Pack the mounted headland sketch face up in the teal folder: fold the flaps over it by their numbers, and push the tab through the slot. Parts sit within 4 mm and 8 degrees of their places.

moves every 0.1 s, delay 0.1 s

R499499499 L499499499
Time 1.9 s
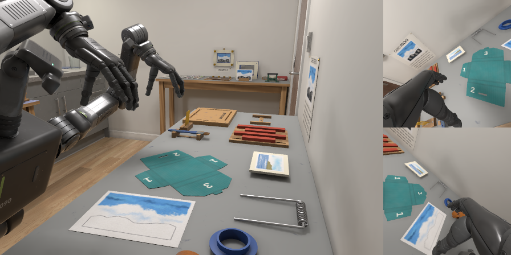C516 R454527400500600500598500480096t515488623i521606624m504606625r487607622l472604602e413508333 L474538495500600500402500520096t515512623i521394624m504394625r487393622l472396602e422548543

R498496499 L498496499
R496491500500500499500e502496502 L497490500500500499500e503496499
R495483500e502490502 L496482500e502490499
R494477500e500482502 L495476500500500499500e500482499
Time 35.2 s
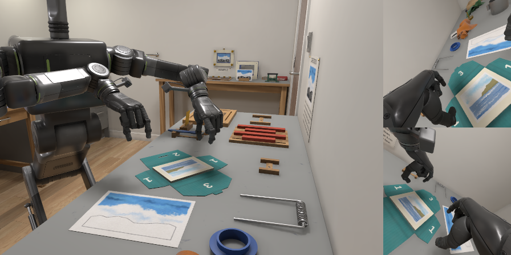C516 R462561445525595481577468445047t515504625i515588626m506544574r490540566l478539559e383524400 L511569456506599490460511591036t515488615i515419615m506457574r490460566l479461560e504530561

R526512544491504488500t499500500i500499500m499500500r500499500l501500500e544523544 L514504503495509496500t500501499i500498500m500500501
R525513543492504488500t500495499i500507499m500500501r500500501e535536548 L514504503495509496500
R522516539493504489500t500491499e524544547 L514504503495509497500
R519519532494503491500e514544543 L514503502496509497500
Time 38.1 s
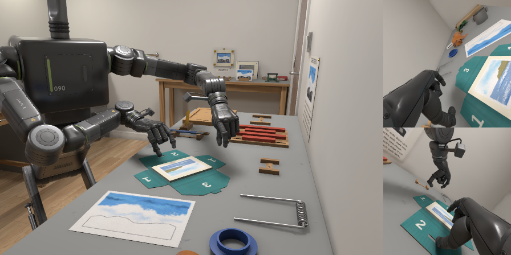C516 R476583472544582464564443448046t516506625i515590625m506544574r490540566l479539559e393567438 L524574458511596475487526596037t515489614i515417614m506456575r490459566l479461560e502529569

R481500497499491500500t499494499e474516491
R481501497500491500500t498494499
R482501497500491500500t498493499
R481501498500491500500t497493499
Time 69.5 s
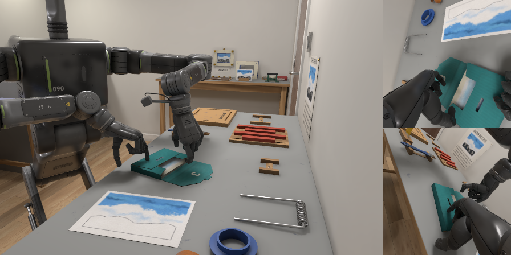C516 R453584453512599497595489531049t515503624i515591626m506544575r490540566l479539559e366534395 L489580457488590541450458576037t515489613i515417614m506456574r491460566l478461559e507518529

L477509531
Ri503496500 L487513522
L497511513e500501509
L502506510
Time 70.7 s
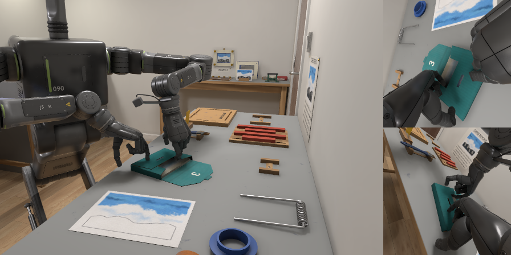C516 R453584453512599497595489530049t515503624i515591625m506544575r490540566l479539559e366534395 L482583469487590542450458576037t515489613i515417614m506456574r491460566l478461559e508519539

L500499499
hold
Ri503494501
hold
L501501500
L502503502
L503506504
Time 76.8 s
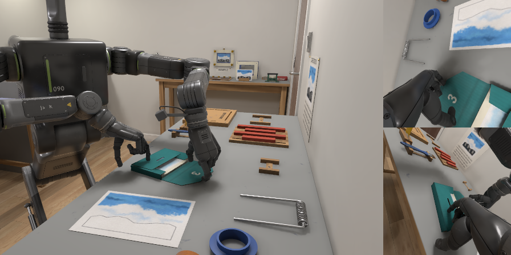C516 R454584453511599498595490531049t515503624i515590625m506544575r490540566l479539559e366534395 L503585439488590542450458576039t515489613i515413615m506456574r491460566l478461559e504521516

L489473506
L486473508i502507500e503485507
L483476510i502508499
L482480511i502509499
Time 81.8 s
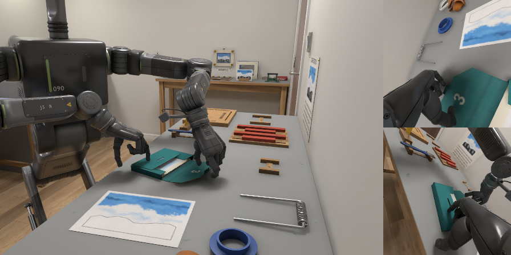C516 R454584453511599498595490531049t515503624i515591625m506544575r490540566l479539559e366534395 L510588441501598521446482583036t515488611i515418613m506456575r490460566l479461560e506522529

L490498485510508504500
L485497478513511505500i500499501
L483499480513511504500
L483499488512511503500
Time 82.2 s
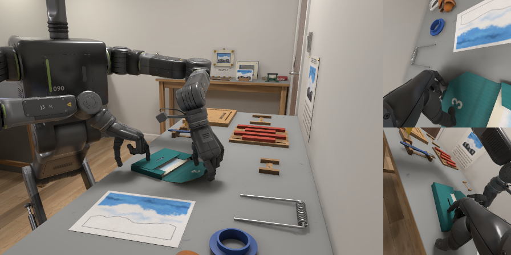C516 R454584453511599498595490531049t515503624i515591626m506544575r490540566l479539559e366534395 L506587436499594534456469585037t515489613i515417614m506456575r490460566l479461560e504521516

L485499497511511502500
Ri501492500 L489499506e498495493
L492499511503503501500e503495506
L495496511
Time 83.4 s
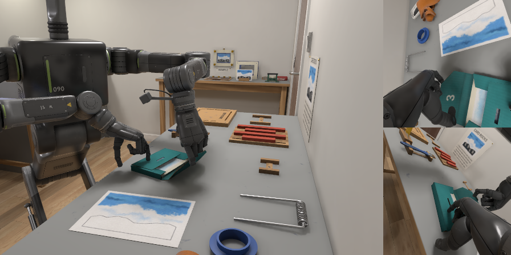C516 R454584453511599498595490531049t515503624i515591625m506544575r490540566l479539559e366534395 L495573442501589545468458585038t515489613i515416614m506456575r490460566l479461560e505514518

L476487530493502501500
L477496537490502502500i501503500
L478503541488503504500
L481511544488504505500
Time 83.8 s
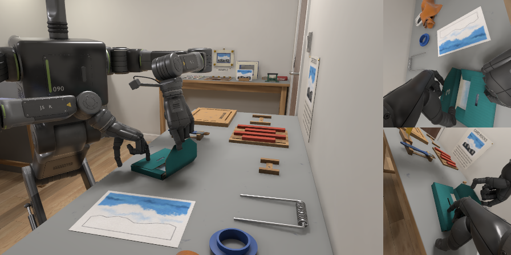C516 R454584453511599498595490531050t515503624i515591626m506544575r490540566l479539559e366534395 L486568453502593537470465589038t515489613i515416614m506456575r490460566l479461560e507512530

Ri502491501 L483516544488504505500
L481518537489504504500i500502500
L479516527491503503500i500502500
Ri502492500 L480514516495502502500
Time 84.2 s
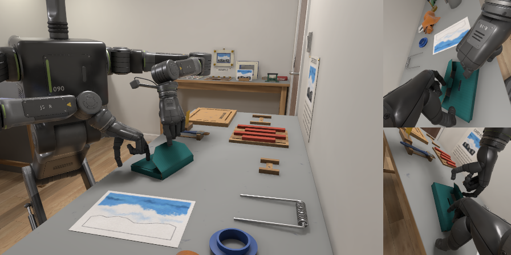C516 R454584453511599498595490531049t515503624i515590626m506544575r490540566l479539559e366534395 L477574470497598519476481595037t515489613i515417614m506456575r490460566l479461560e507517556

L485514510e498503508
L491512505
L494510503
L497508501i500499500
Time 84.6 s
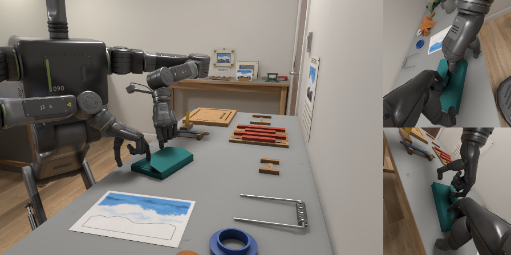C516 R454584453511599498595490530050t515503624i515591625m506544575r490540566l479539559e366534395 L472578474497599516478483596036t515489613i515419614m506456575r490460566l479461560e506518558

L499507500
L501506499i500498500
L502505498
Li499497500
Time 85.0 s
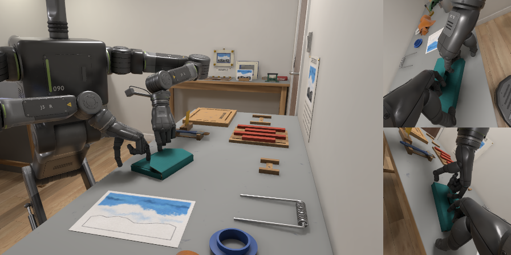C516 R454584453511599498595490530050t515503624i515591625m506544575r490540566l479539559e366534395 L471581474496599516478483596036t515489613i516420614m506456575r490460566l479461560e506520558

Ri501491502 L502502498i499496501
hold
Ri502491502 Li499496501
Li499496500
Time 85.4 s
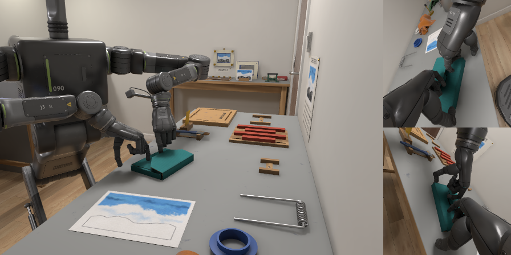C516 R454584453511599498595490530049t515503624i515591626m506544575r490540566l479539559e366534395 L471582474497599516478483596037t515489613i515418615m506456575r490460566l479461560e506520558

Ri502491501
hold
hold
hold
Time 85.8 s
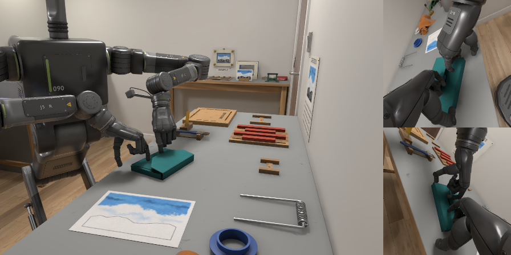C516 R454584453511599498595490530049t515503624i515591626m506544575r490540566l479539559e366534395 L471582474496599516478483596037t515489613i515417614m506456575r490460566l479461560e506520558

L502501498
Ri502491500 L503503497
hold
Li500497500
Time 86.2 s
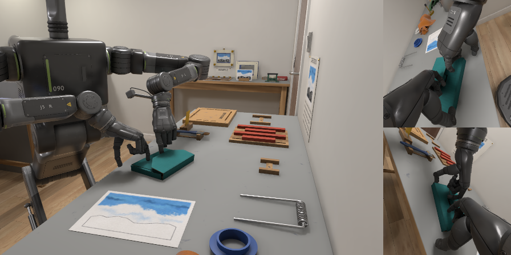C516 R454584453511599498595490530049t515503624i515591625m506544575r490540566l479539559e366534395 L472583474496599516478483596037t515489613i515417614m506456575r490460566l479461560e506520558

hold
hold
L500501499
L500502499501500501500i500498500
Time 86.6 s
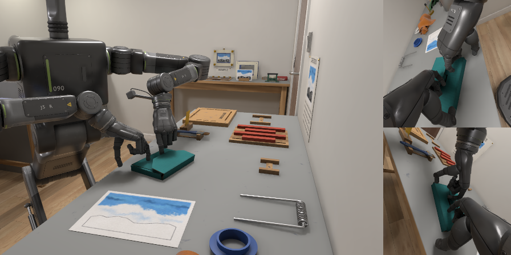C516 R454584453511599498595490530049t515503624i515591625m506544575r490540566l479539559e366534395 L472583474496599516478483596037t515489613i515417614m506456575r490460566l479461560e506520558

L500503498506500502500
L501502496512500503500
L500500495516500503500
L500498495518500504500
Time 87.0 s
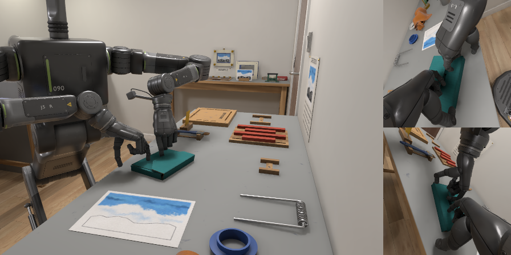C516 R454584453511599497595490530049t515503624i515591625m506544575r490540566l479539559e366534395 L472583473494596526478473594037t515489613i515417614m506456575r490460566l479461560e507520555

L500498495519500504500
Ri502490502 L500498495519500504500i500499500
L499499497513500503500
Li500498501
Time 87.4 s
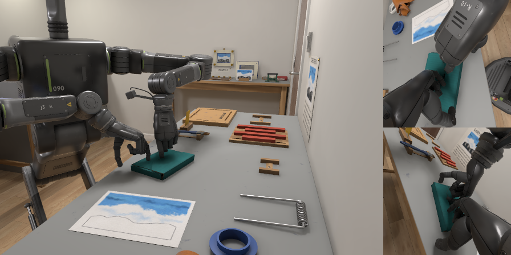C516 R454584453511599498595490530049t515503624i515591625m506544575r490540566l479539559e366534395 L472582472489587548480451585037t515489613i515417614m506456575r490460566l479461560e508519542

hold
hold
R498505498 L499495501
R497496497t500496500i502495501 L500486502t500502503i501495505
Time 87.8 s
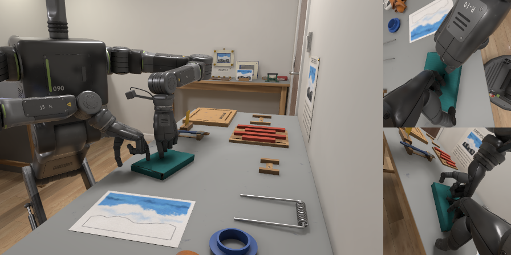C516 R454584453511599498595490530049t515503624i515591626m506544575r490540566l479539559e366534395 L472582472489586549480449584037t515489613i515417614m506456575r490460566l479461560e508518539

R493482493t500491500i502501501 L503473507t500506509i501494511e501485508
R488468488t500486499i501509500 L505464514t500511511i500490510e501481518
R480458480i499515498 L508458526t497516507i500490506e499481530
R474455474i498512497 L511456535t500516501i500487499e496483539
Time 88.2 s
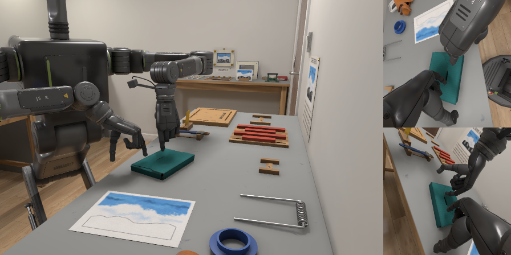C516 R450574448508600497595494530067t515489623i517599626m506544575r490540566l479539559e363526392 L474569477488586549481449584056t515501624i515404626m506456575r490460566l479461560e508512546

R472458471i498507498 L513459538t501510499i500491498
R475463473 L513464534t501506499
R482473480 L510474525
R489482487 L506483516
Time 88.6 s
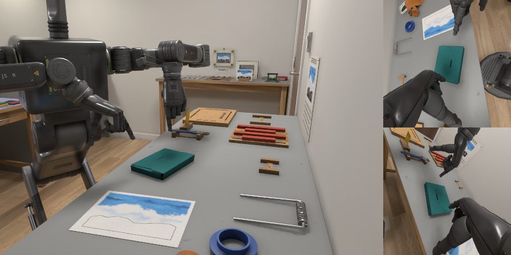C516 R440560438508600496595494530071t515488623i515605624m506544575r490540566l479539559e349516388 L479555491488586549480449584071t515512623i515396624m506456575r490460566l479461560e506508561

R494492494 L502492507
hold
L499499500
hold
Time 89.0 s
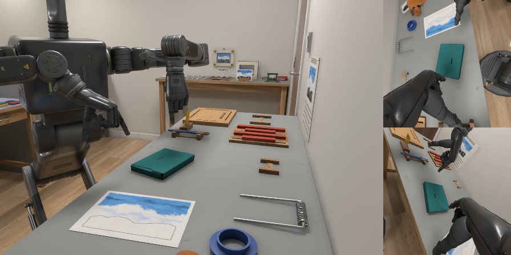C516 R439558437507600496595494530071t515488623i515606624m506544575r490540566l479539559e347515388 L480553493488586550481449584071t515512623i515396624m506456575r490460566l479461560e505508563

hold
hold
hold
R498499501 L498499499
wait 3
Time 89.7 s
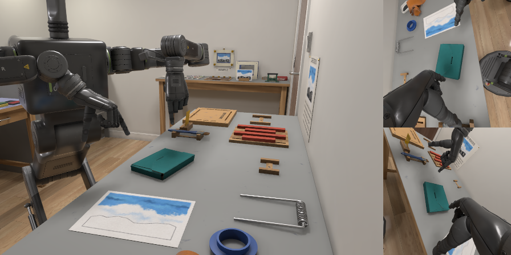C516 R439558437507600497595494530071t515488623i515606624m506544575r490540566l479539559e347515388 L480553492488586550481449584071t515512623i515396624m506456575r490460566l479461560e505508563

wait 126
R503501500501501500500 L500502498498499500500
R509505501503502500500 L503506494495498500500
R519510502505504501500 L506512488490496501500
R526514502507505501500e523508503 L509518483485495501500
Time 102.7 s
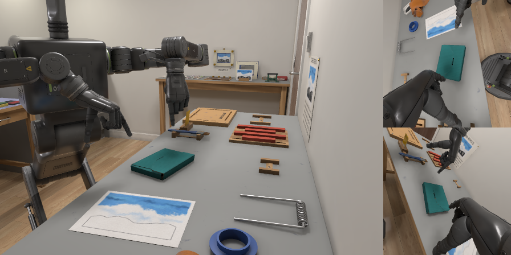C516 R441559437507600499596494528071t515488623i515606624m506544575r490540566l479539559e348516388 L481555491487588546479452585071t515512623i515396624m506456575r490460566l479461560e505508564

R532517503508507502500 L511522481482493501500
R533519503509507502500 L511523481481493501500
R534519503509508501500 L511523481481492502500
R533519502509508501500 L511524481481493502500
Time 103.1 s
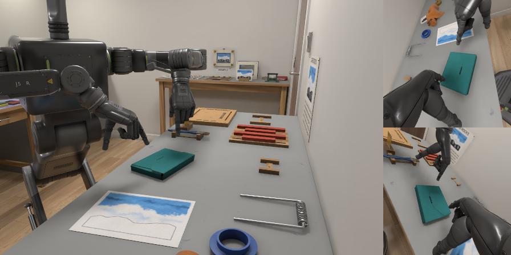C516 R456568439504599511598494518071t515488623i515606624m506544575r490540566l479539559e361522391 L486565481482596520471475592071t515512623i515395624m506456575r490460566l479461560e503513571

R532520503508508501500 L511524481480493501500
R532520503508507501500 L511524482480492501500
R528519503508506501500 L510524485483493501500
R523519502507505500500 L507523488486494501500
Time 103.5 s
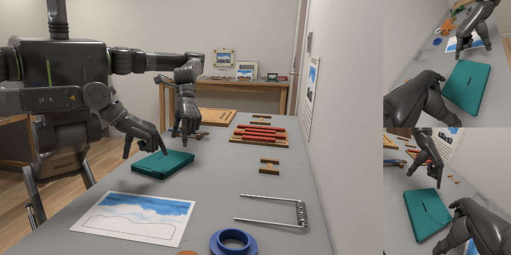C516 R467575440503598521600495508071t515488623i515606624m506544575r490540566l479539559e369527394 L490574474479598496463496593071t515512623i515395624m506456575r490460566l479461560e501516576

R514519501504504500500 L503521491491497501500
R507519501 L500520495495498500500
R502518501 L499519498
R500516501e502506503 L498517499e502502496
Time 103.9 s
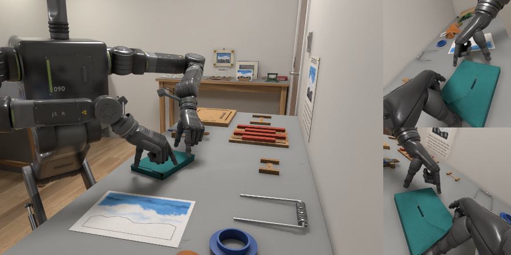C516 R473583441504597526600495504071t515488623i515606624m506544575r490540566l479539559e374533397 L491583470479597485460505591071t515512623i515395624m506456575r490460566l479461560e500519576

R500511502 L498511498
R501505503 L497504496
R501501504 L497500496
R501499504t500502501i500498501 L496499496t500498501i500501501
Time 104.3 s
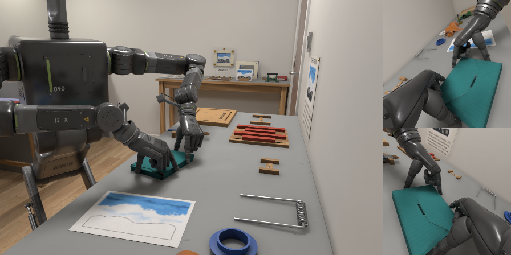C516 R474587442504597526600495504072t514488623i515606624m506544575r490540566l479539559e375535398 L491587469479597485459505591072t515512623i515395624m506456575r490460566l479461560e501520574

R499498503 L497499499
R498498502t501502501i500494502 L497499501t501499500i500502501
R496498501t502516504i500480504m500500498r500500499l500500499 L497498503t501496501i500506502
R496499500t502532505i501465504m500500497r500500497l500500497 Lt501491503i500511503m500500498r500499498l500500498
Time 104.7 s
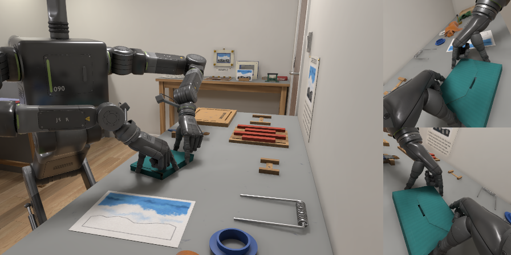C516 R473587443504597525600495504067t514490624i515600626m506544574r490540566l479539559e375535398 L490587469479597485459505591071t514513622i515398625m506456575r490460566l479461560e501520574

Rt502542503i502459501m500500497 Lt501488504i500513503m500500497r500500497
Rt503525502i502479500m500500497r500500497 L498499500i500510502m500500497l501500497
Rt505510501i501496499m500500497r500500497l501501498 Lm500500497r500500497
Rt507497500i500509499m500500497l501501498 Lt505489503i500505500m500500497r500500497l501499497
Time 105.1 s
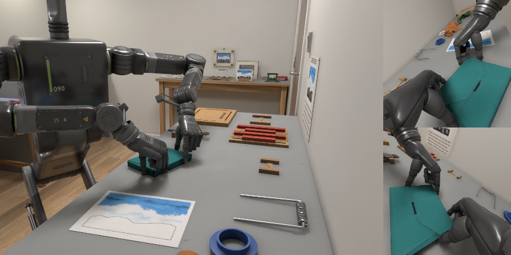C516 R473587442504597525600495504032t510511627i516573628m506544571r490540562l479539556e374535398 L490587470479597485460505591064t509511623i515408627m506456572r490460563l479461557e501520575

Rt507493500i499512499m500500497r500500497l501501498 Lt505488503m500500497
Rt505491499i500512499m500500497r500500497l500500498 Li500505500m500500497r500500497l500500498
Rt505485497i500520498m500500506r500500505l500499505 Lt505492503i500502500m500500497l500500498
Rt506484496i500519497m500500506l500499505 L499498499t505494502i500501500m500500499
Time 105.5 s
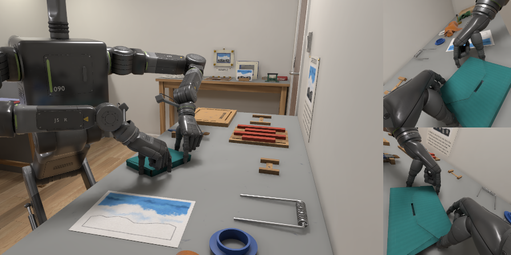C516 R473587442504597525600495504050t511500626i515587627m506544567r490540559l479540554e374535398 L490587470479597485460505591058t510506624i515410627m506456568r490460560l479460555e501520575

R499498501t506486496m500500506 L500498500t504499501i500494499m500500502r500500502l500500502
R499498499t505491497i500506498l500500502 L502498502t503505499i500487498m500500506r500499505l500500502
Rt504495498i500503499r500500501 L503498502t503508498i500485497m500500506l500501505
R499499497t502498500 L504499503t502508498m500500505r500500504
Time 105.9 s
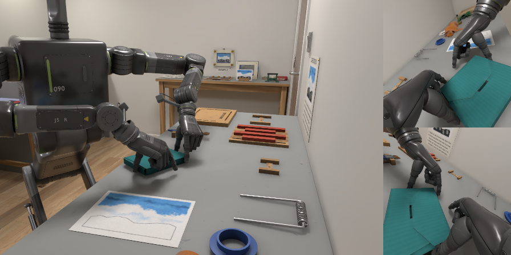C516 R473587442504597526600495504076t518482621i515605624m506543574r490540565l479539559e374535398 L491586470479597485460505591066t514509624i515398625m506457572r490459563l478460556e501520575

R499499497t498504502 L504499503t501504499r500500502l501501503
R498497497t497506502 L503497504r500500502
R498494497 L502494503
R497486496 L502486503
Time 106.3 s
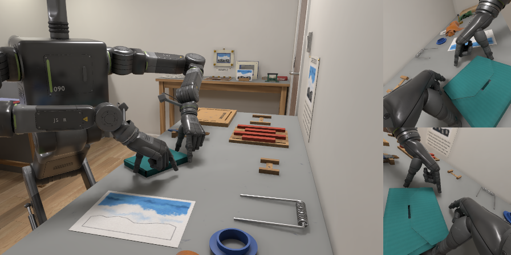C516 R473586441504597525600495504073t516486622i515606624m506543574r490540566l479539560e374535398 L492586471479597485459505591072t515513623i515395624m506457574r490459565l479461559e500520576

R496475495 L503475503
R491464492 L505464509
R482459486 L508458518
R475455481e475475486 L511454526
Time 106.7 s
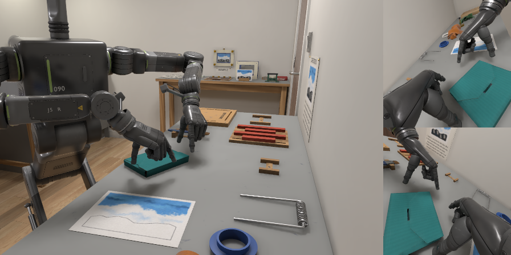C516 R471576439504597525600495504072t515488623i515606624m506543574r490540566l479539560e372531396 L494576474479597485459505591072t515513623i515395624m506456574r490459566l479461559e499517579

R470454478e471474486 L513453530
R473459480e473477489 L511459527
R478468483 L509469521
R487480490 L505481512
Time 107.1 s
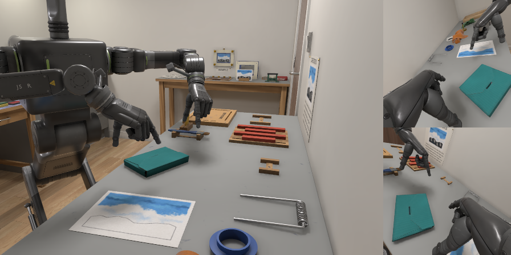C516 R460560431504597525600494504072t515488623i515605624m506543574r490540566l479539560e361522391 L499560484479597485459506591072t515513623i515395624m506456574r490459566l479461559e492513591

R494490495 L502491505
L500497501
hold
hold
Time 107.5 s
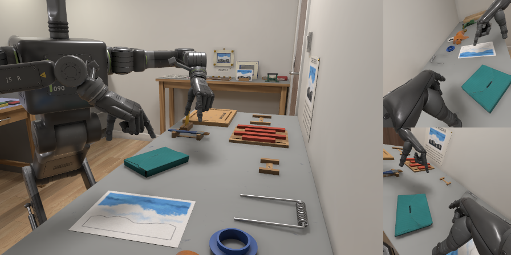C516 R458556429504597525600495504072t515488623i515605624m506543574r490540566l479539560e358519390 L501557487479597485459505591072t515513623i515395624m506456574r490459566l479461559e490512594

hold
hold
hold
hold
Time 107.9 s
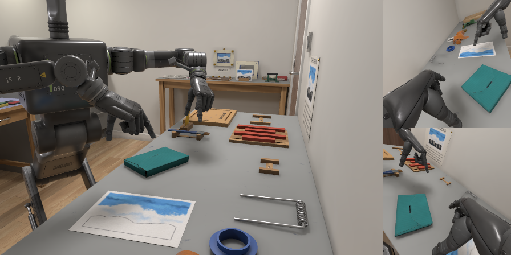C516 R458556429504597525600495504072t515488623i515605624m506543574r490540566l479539560e358519390 L501557487479597485459505591072t515513623i515395624m506456574r490459566l479461559e490512594

hold
hold
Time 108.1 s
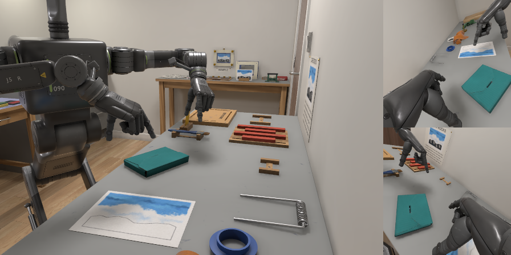C516 R458556429504597525600495504072t515488623i515605624m506543574r490540566l479539560e358519390 L501557487479597485459505591072t515513623i515395624m506456574r490459566l479461559e490512594

hold
hold
hold
hold
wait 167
done
